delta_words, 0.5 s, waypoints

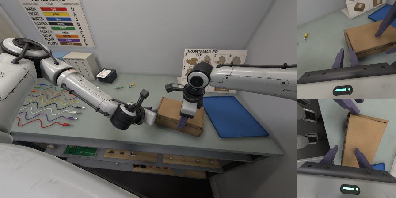R 161 423 285, 3 100 8, 34 -8 94, 72. L 23 430 346, 38 67 64, 87 -2 -50, 22. Base. Head 20 45. Camera 520, 0 71 71, 100 0 0

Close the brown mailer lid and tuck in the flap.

R down 14 tipnear 5 tipleft 2 close 1 L left 1 down 6 tipnear 1 tipleft 1 open 1 B500500500 E499500
